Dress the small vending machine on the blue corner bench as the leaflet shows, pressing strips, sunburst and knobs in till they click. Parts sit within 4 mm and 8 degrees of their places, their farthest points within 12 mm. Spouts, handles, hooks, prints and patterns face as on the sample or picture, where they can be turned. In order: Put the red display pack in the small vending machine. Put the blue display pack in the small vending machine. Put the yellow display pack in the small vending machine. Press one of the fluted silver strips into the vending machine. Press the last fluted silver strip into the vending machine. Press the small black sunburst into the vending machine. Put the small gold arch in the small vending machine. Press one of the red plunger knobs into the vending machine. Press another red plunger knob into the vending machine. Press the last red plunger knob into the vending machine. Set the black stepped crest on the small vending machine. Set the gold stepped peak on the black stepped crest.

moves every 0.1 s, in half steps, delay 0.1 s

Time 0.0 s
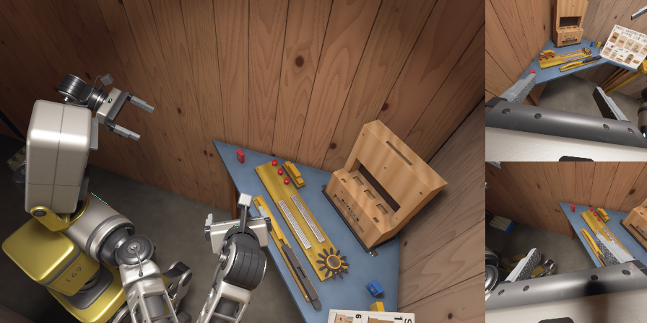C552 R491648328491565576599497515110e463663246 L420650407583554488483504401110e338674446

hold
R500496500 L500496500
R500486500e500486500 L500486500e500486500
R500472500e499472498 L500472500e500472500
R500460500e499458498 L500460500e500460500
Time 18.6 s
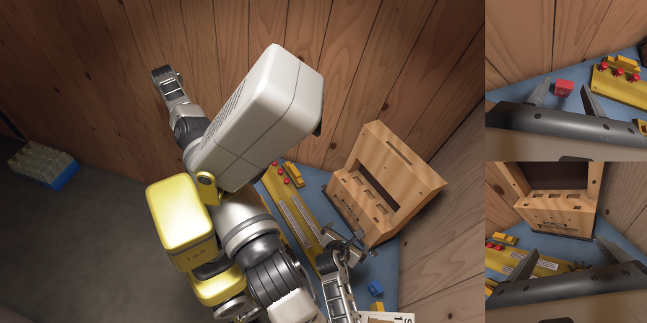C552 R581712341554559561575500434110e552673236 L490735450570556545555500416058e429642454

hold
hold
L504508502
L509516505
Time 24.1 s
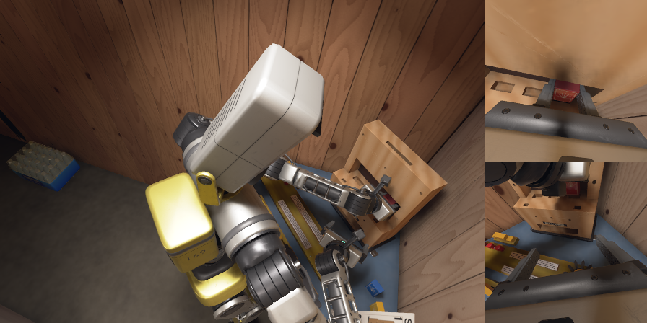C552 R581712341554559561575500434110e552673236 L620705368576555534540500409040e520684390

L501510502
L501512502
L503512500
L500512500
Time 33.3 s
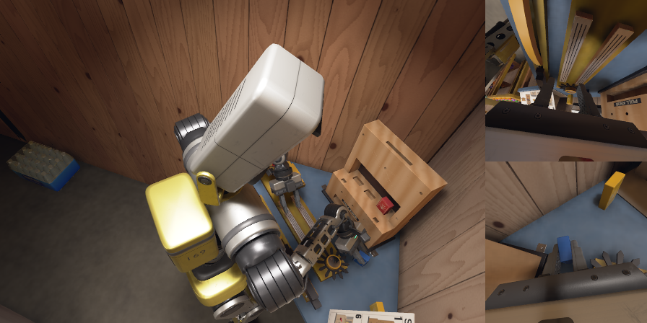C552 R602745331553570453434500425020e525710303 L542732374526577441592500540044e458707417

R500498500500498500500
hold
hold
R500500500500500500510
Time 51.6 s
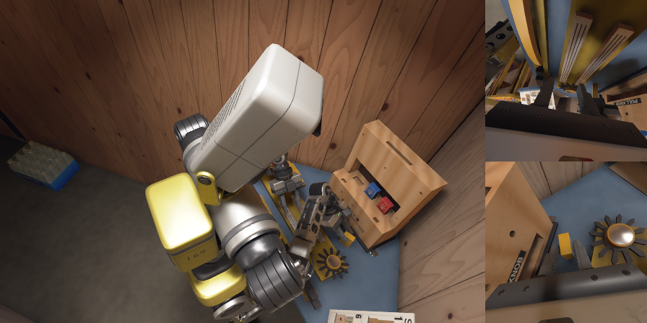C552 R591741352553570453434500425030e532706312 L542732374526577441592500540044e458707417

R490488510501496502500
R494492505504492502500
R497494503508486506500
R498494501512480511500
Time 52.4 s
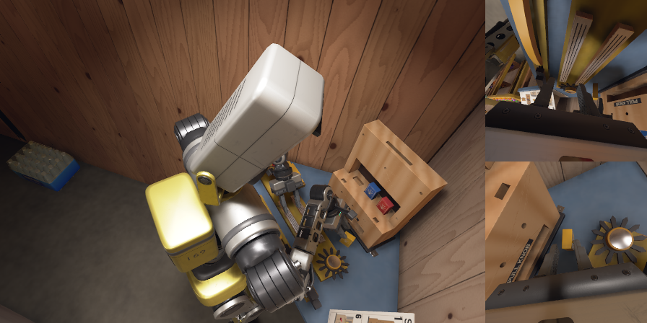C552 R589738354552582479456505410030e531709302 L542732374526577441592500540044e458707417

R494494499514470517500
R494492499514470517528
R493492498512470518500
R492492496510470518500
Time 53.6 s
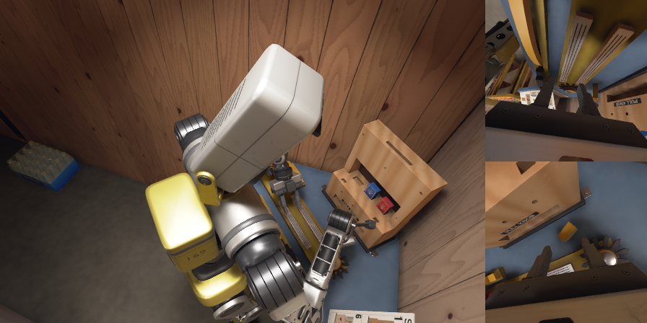C552 R585735350536591520521513403058e534710281 L542732374526577441592500540044e458707417

R508504494503478469500
R509504495503478469500
R509504495504478471500
R509502498507476471500
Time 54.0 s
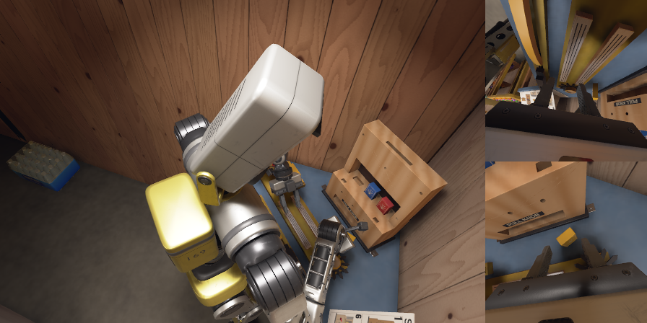C552 R587735349552581528539507408058e532708270 L542732374526577441592500540044e458707417

R507500499508474472500
R507500499508474475500
R507500499509472477500e496480451
R507502499509470480500
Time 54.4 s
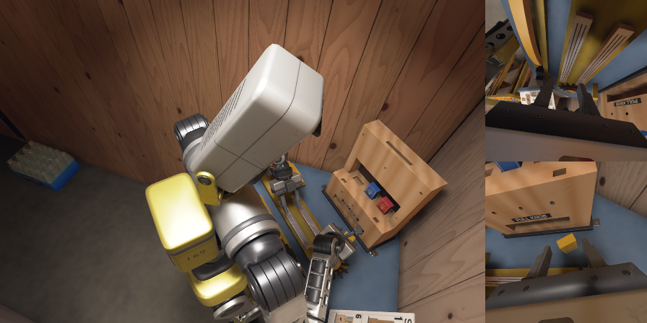C552 R589736349560566545558503419058e530704256 L542732374526577441592500540044e458707417

R507500499509470482500
R506498501510472487500
R503498500508478491500
R502500499503488495500
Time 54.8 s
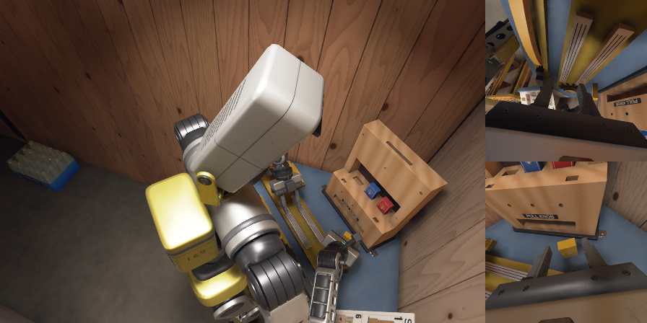C552 R590736349556557559572501431058e533699249 L542732374526577441592500540044e458707417

R500500500
hold
hold
R505510506
R510524512500498500500
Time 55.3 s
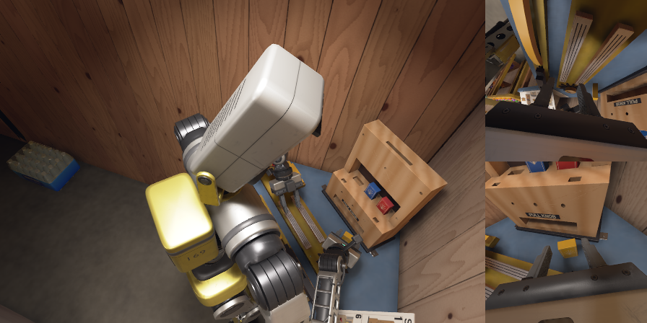C552 R590736349555556562575500433058e534698247 L542732374526577441592500540044e458707417

R515534518
R515538518
R513532515
R509524511502500499480
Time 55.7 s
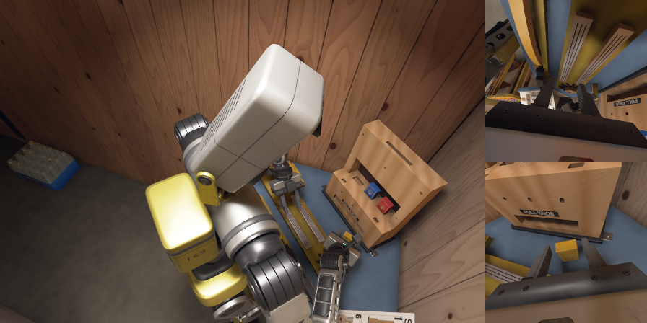C552 R593742352555556562575500434058e535700252 L542732374526577441592500540044e458707417

R505514506
R503506503500500500500
hold
hold
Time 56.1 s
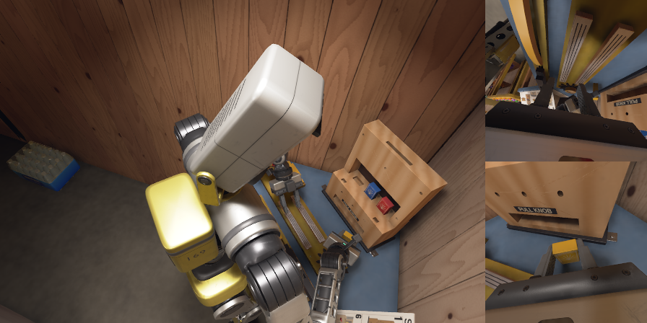C552 R594745354555555563575500434040e535701254 L542732374526577441592500540044e458707417

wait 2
R500492500
R500482500
R501472502500502503500e500498500
R501468504499506506500e499502506
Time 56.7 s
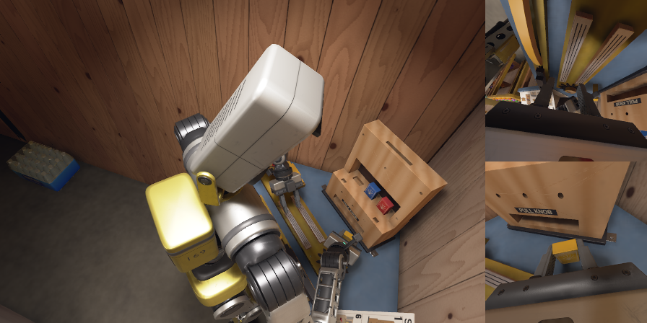C552 R594743353555556562575500434040e535701254 L542732374526577441592500540044e458707417

R499456511499512508500e506504513
R498440520499516511500e513508525
R494426531499518514500
R492416540499520514500
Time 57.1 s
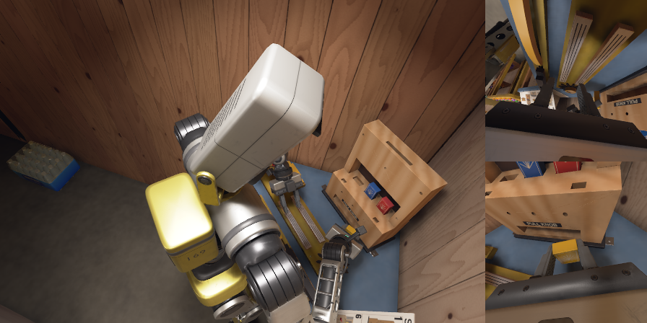C552 R594732356556560557569505427040e538702259 L542732374526577441592500540044e458707417

R491412552500520510500
R490416560501518507500
R492422569500518503500e516514614
R496430576499516498500e514506621
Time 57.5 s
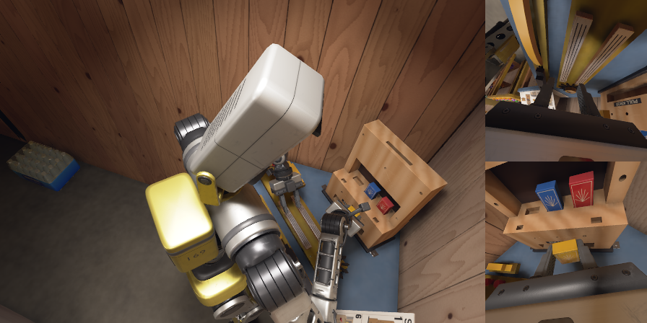C552 R592716366558564550559509420040e542705273 L542732374526577441592500540044e458707417

R505444581499514493500e515494615
R519458583498514488500
R535478580499514486500
R546494574499512486500
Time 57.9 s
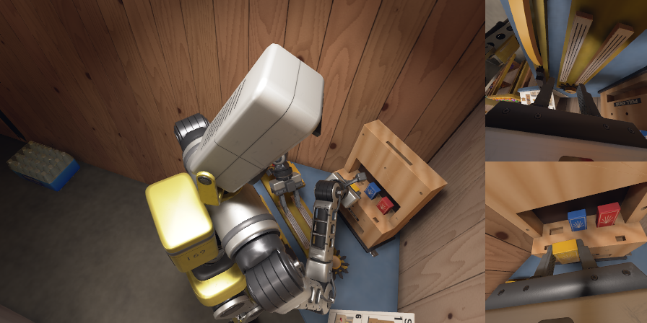C552 R593704383566562542550506413040e545704297 L542732374526577441592500540044e458707417

R553508558498510488500
R553514542498508491500
R543516527499506496500
R530512517500504497500
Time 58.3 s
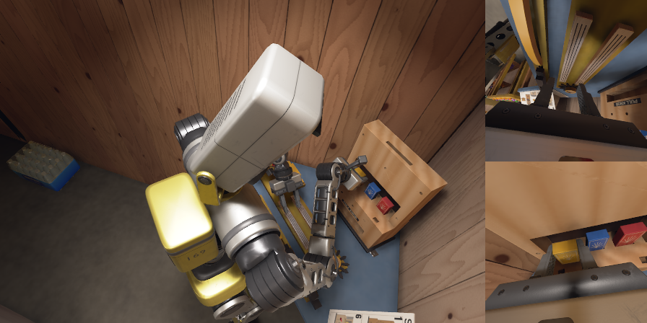C552 R604705397575556535542500409040e549698312 L542732374526577441592500540044e458707417

R515508506
hold
R502502499500500500500
R500500500
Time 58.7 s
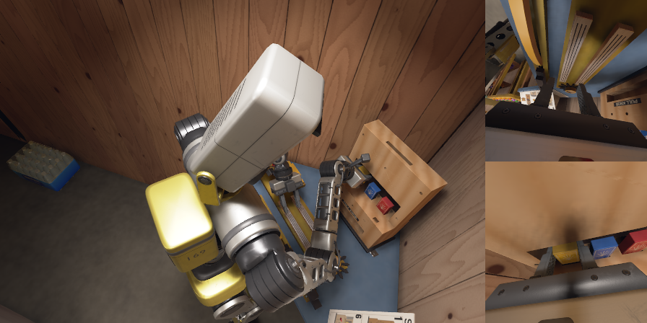C552 R607706398576556534541500409040e549698312 L542732374526577441592500540044e458707417

R500500500
R500504500
R501508502
R501512502
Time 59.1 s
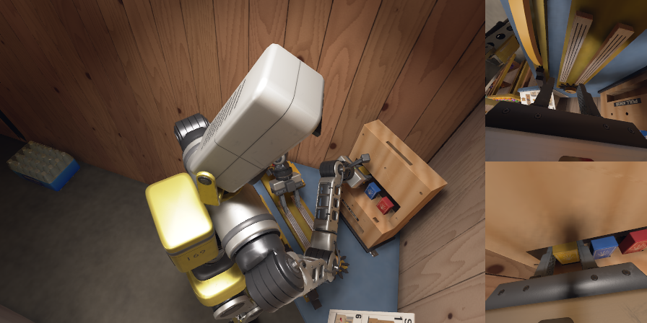C552 R607706398576556534541500409040e549698313 L542732374526577441592500540044e458707417

R500512500
R500512500
R500512500
R500512500
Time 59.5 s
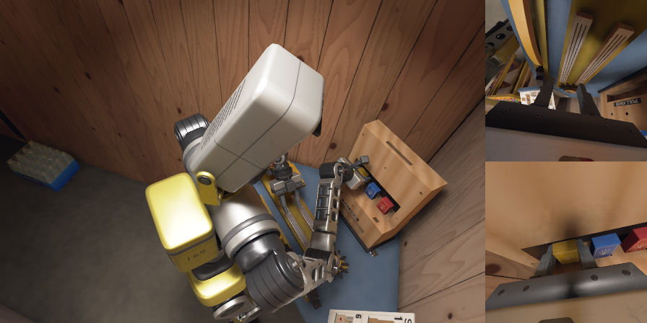C552 R608709398576556534541500409040e549698312 L542732374526577441592500540044e458707417

R499512498
R499508498
R500504500
hold
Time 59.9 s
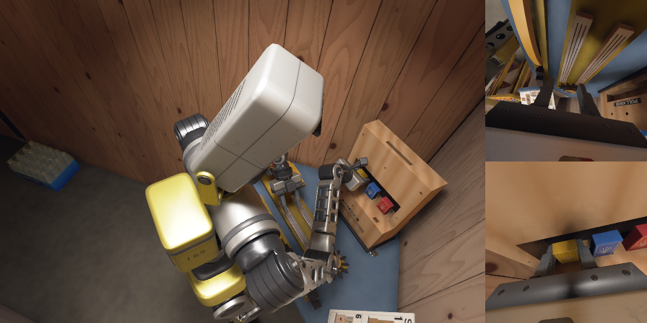C552 R607710398576555534541500409040e548698312 L542732374526577441592500540044e458707417

hold
R500502500500500500510
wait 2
R500498500
R491490495
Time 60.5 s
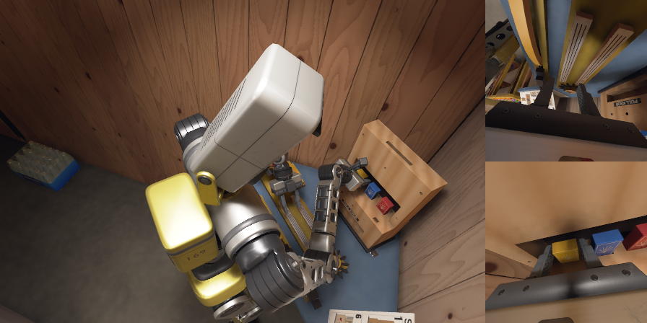C552 R607711398576555534541500409050e548699312 L542732374526577441592500540044e458707417

R480484491
R475482489e488510495
R477482491
R481488493501504504500
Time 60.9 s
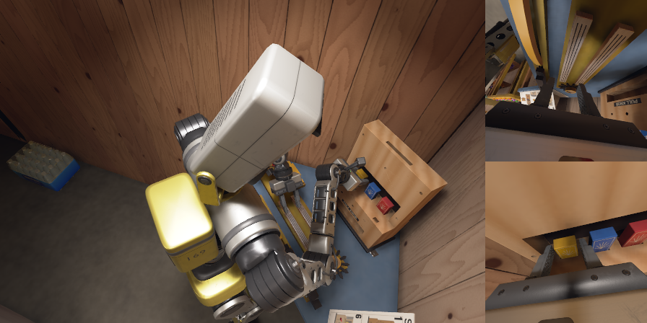C552 R604708397576555534541500409050e547700311 L542732374526577441592500540044e458707417

R486496493500508510500
R486502493500514518500
R482504491498518525500
R478508489496522529500
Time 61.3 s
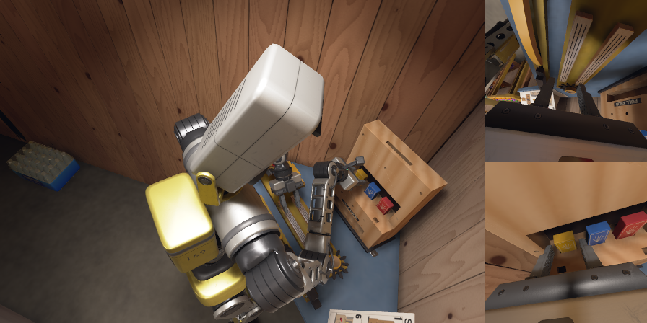C552 R600707395574561530536503407050e545700313 L542732374526577441592500540044e458707417

R477510491496522529500
R475510489497522531500
R475510489497522531500
R474510490497520534500
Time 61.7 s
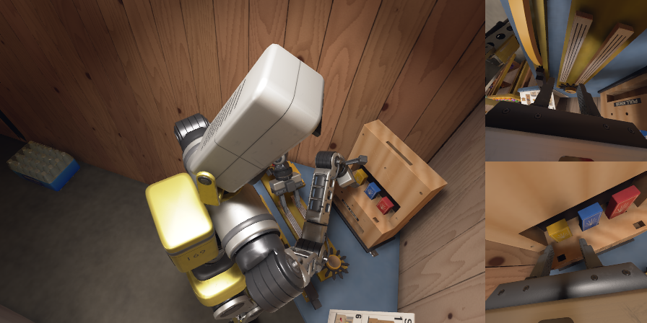C552 R596709393562576517519507402050e543698320 L542732374526577441592500540044e458707417

R473512489498518535494
R473512489500518534500e502486519
R473512489500518534500e518484509
R473512489500518534500e525484502
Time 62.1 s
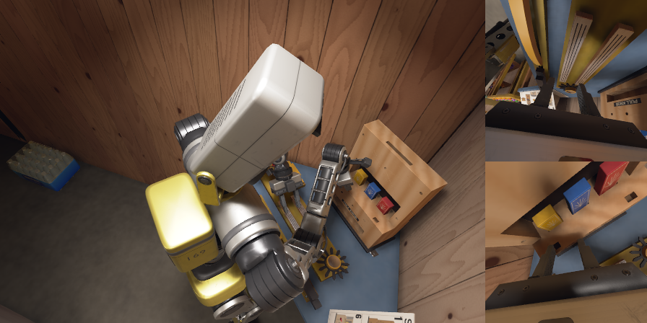C552 R590711390543590509504508400044e541695326 L542732374526577441592500540044e458707417

R473514489501518533500e526486497
R471512487502518534500e524490491
R470512489504516536500e522492489
R471512490505516535500e520496486
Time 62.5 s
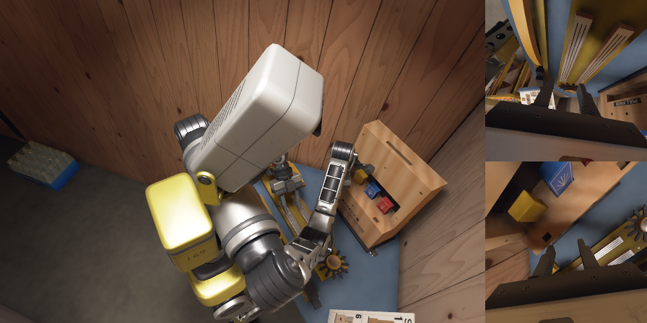C552 R584714388521598505488508401044e547692326 L542732374526577441592500540044e458707417

R471514490505516535500e517498483
R470512489508518535500e516502479
R470512489508518535500e514506473
R470514489510518534500e511510470
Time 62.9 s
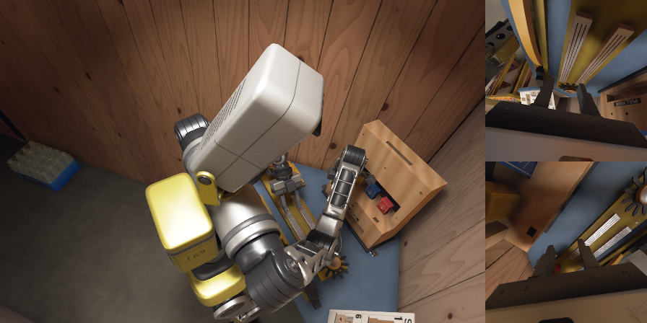C552 R577717385493599510472507404044e551692321 L542732374526577441592500540044e458707417

R470516489511518532500e509512467
R471516487511518532500e508516462
R471516487510518531500e507516458
R471516487511520529500e503518453
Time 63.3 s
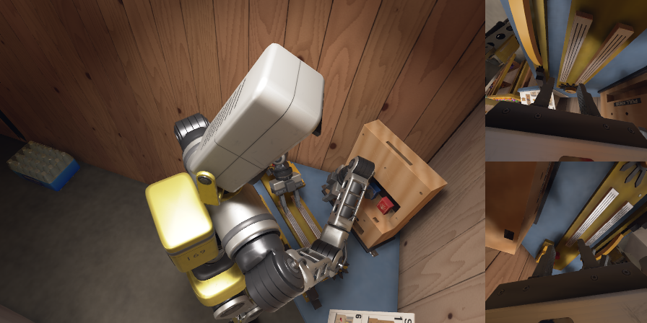C552 R571720383474595518460506409044e552694315 L542732374526577441592500540044e458707417

R471516487513522528500e499520449
R473518486513524528500e497522443
R474520485512526527500e487526446
R476524484510528525500
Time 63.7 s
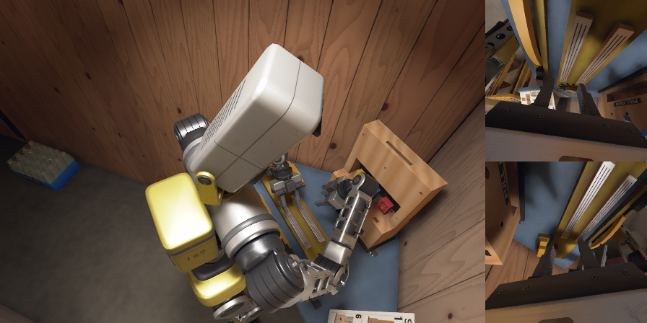C552 R565723381459586531445504417044e553698304 L542732374526577441592500540044e458707417

R476526481511528522500
R478528479509530521500
R482532478507534518500
R488538476505536512500
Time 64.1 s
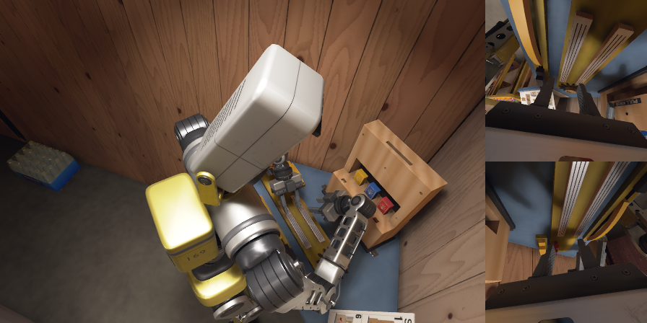C552 R560729376454574549426498433044e542707292 L542732374526577441592500540044e458707417

R492542475501536504500
R501544473496532498500
R506542476494526492500
R512534483494518489500
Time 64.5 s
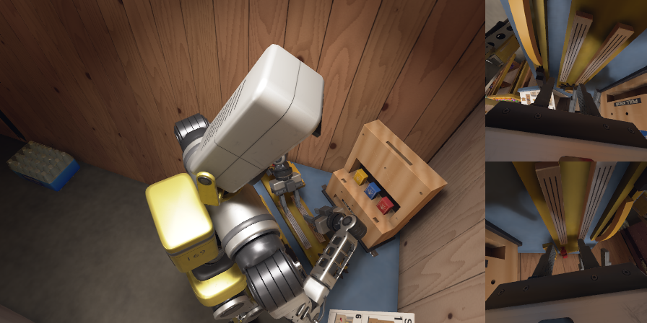C552 R559737371464573558413496451044e533710285 L542732374526577441592500540044e458707417

R511524488495510491500
R506512495498504494500
hold
hold
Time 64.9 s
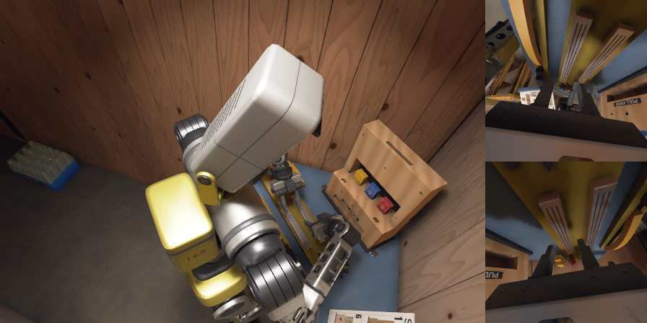C552 R561742369474576559409500459044e530711281 L542732374526577441592500540044e458707417

R500500500
R500502500
R496508508
R493516516
R489522525
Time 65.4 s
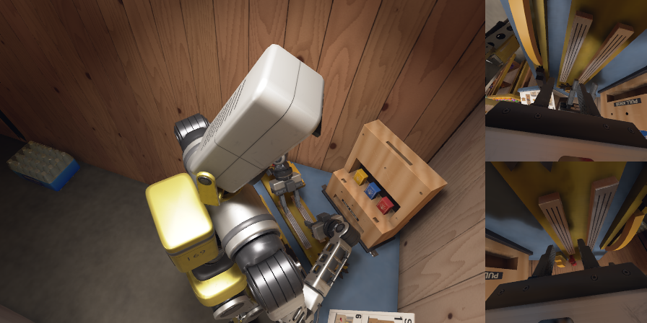C552 R560743370474576559409500459044e529711282 L542732374526577441592500540044e458707417

R487526529
R489522525
R493514516499500498460
R496508508499498498460
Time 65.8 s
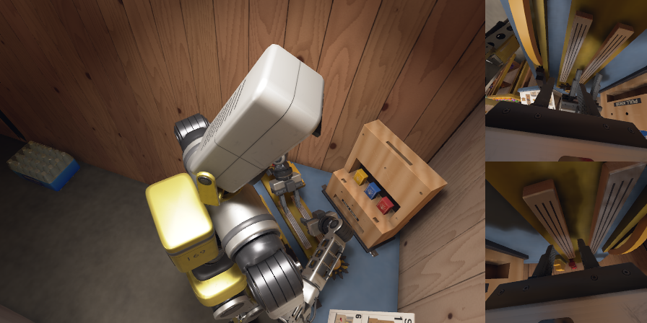C552 R558748375474576559409500459044e528712285 L542732374526577441592500540044e458707417

R498504504500500500468
hold
hold
hold
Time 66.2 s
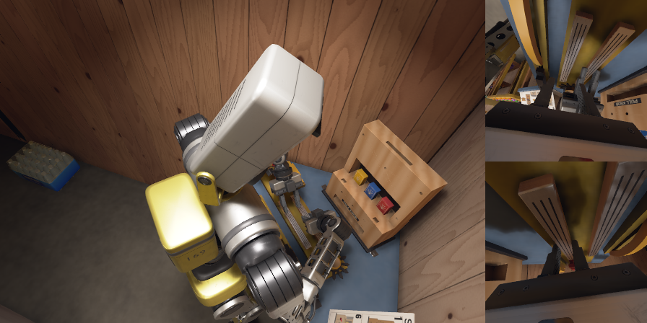C552 R558749376474577559409500459022e528712286 L542732374526577441592500540044e458707417

hold
R500490500
R500476500 L499500498498500501500
R501468502500498500500e502498506 L496500498498502504500
R502470499500496497500 L493500498497502505500
R506474498496494493500 L493498498497504505500
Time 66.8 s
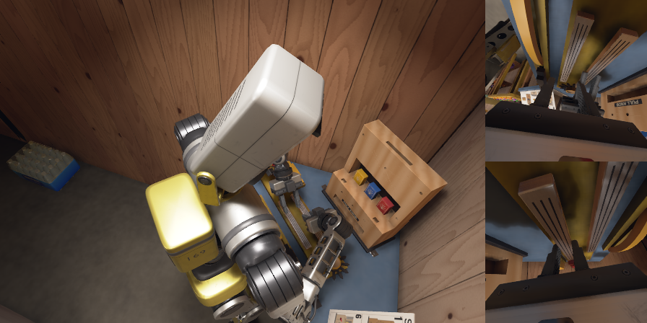C552 R558744376474577558409500458022e529711286 L541732374524576440592502539044e458707417

R512474493493490485500 L493498498495504507500
R521468488492486478500 L490498498494506508500
R530462483491482474500 L490500498493506511500
R536458481490480472500 L490498498493506511500
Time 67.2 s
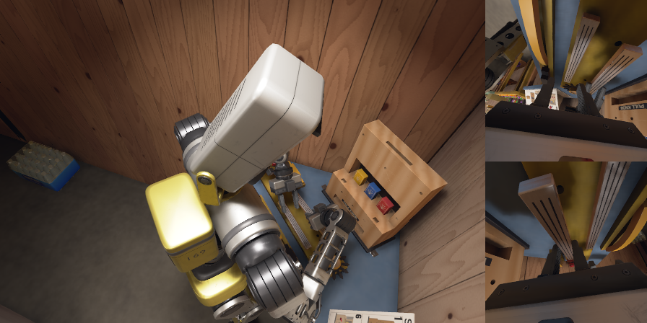C552 R561738374479582553413510451022e535709286 L539732374518575436593508536044e460707418

R537456479489478471500 L489500496493508511500
R537456479489478471500 L491500495493508511500
R537456479490478469500 L491502495493506511500
R539456481490478469500 L493502495494506508500
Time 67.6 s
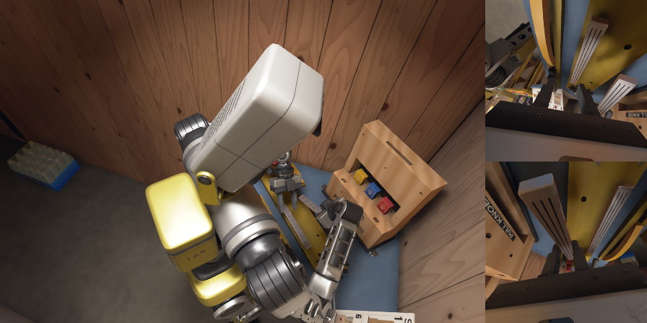C552 R568729370489589544424521439022e543706285 L537732373510573433594516531044e462707418

R540454480489480471500 L495504497494506508500
R540452480490480472500 L499506496495504507500
R539452478490478472500e537476498 L500508497497502505500
R539454478490478472500 L502508496498502504500
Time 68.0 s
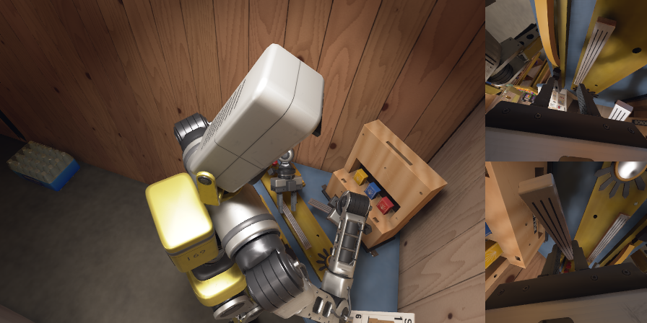C552 R576720366503593537440531426022e552701285 L536733372503571429594523527044e464707418

R540454480489478471500 L503508497
R540452480489478471500 L506510498
R540452480489478471500 L509512498
R540454480490480472500 L510512500503498497500
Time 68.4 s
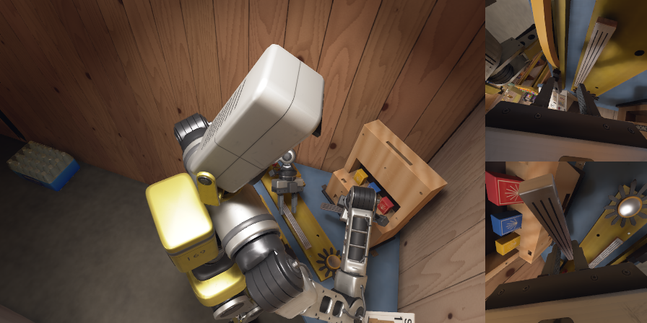C552 R585710361517594531461535415022e560695283 L537735372501570429593525526044e466707417

R539456481490480472500 L511512501503496495500
R539456481489478471500 L513514500505496493500
R539458481489478471500 L514516501505496491500
R537460482489478471500 L513516503507494489500
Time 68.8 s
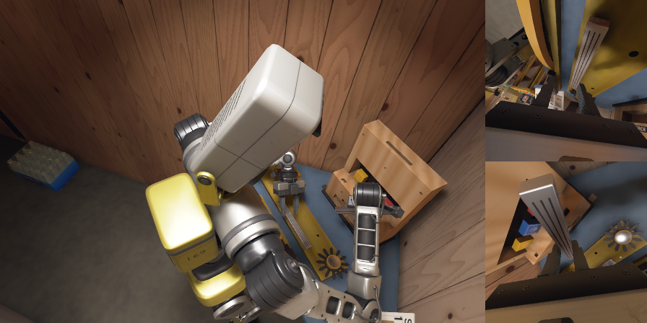C552 R593700357533590527482534408022e567688280 L540737371504571430594522528044e466707417

R537462485489478471500 L511514504507492489500
R537464485487478472500 L511512504507492489500
R537468485488480473500 L509510505507494489500
R535472486488480473500 L505508506508494491500
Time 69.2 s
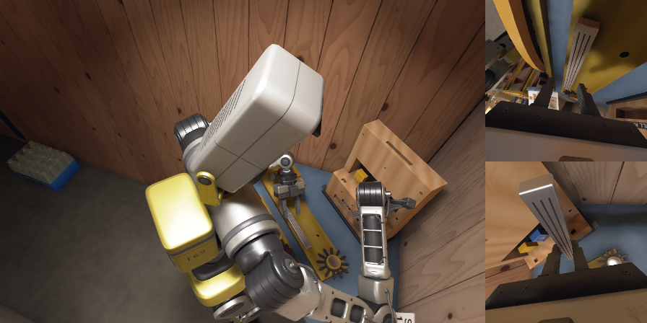C552 R601692353547584526505527404022e571681276 L542740372513574434593513533044e464708416

R533478486489478471500 L502506506508494491500
R532482489487478469500 L499504506505494491500
R531490490489480471500 L497504505504494492500
R530496493488480473500 L497502505503496495500
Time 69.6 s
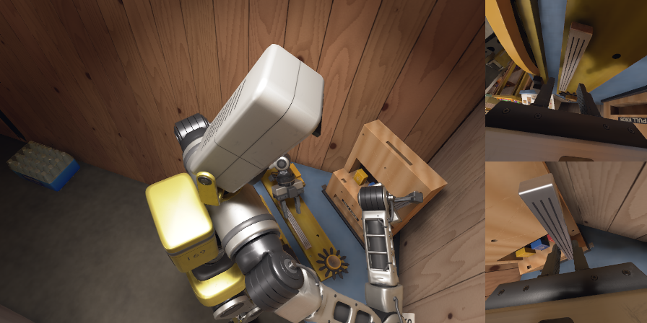C552 R608687350560575527524515404022e573677270 L543742373521576438593505538044e460708416

R526502494490480475500 L495502504505498496500
R520506496492486481500 L495500504503498497500
R512506498494490487500 L497500503500498497500
R506504501
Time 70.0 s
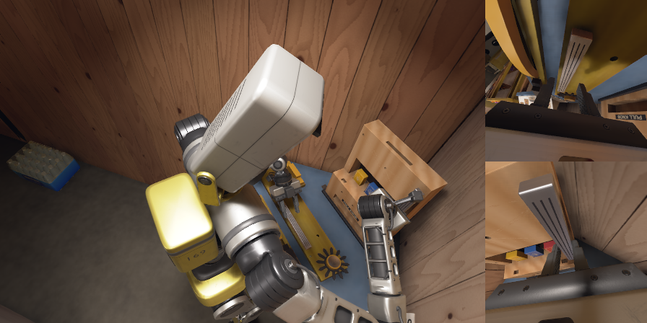C552 R614687349569565531539502408022e572675264 L542742374526577441592500540044e456708416

R503502500500498497500
hold
hold
hold
